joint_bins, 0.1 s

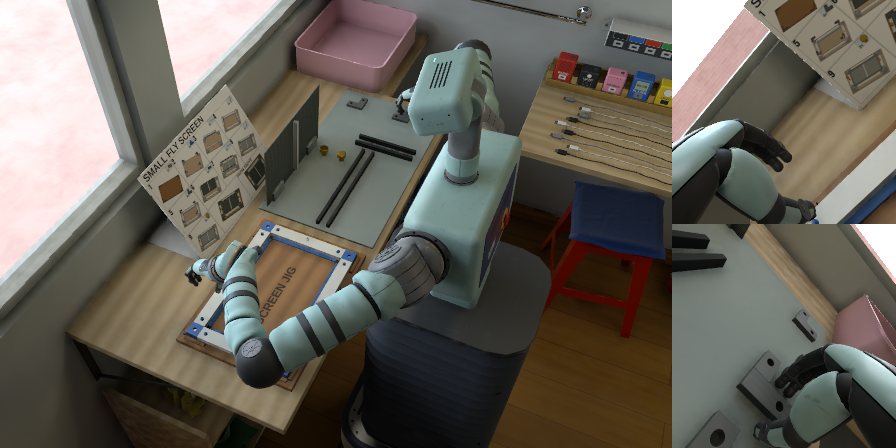R joints 53 86 -120 55 29 38 64, 357 -685 20, 0 0 -100, 100 0 0, 36, tips 13 15 105, 18 63 105, 3 63 105. L joints 52 68 -60 113 53 -70 89, 520 252 127, 10 0 -99, -99 0 -10, 42, tips 12 -12 105, 18 -66 105, 3 -66 105. Torso joints 288. Base. Camera -150 949 1384, 28 -60 -75, -90 -43 0

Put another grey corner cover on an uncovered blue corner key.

128 128 128 128 128 128 128 94 128 130 128 128 126 128 128 126 128 128 128 128 128 128 128 128 133 128 128 128 128 128 128 128 128 128 128 128 128 128
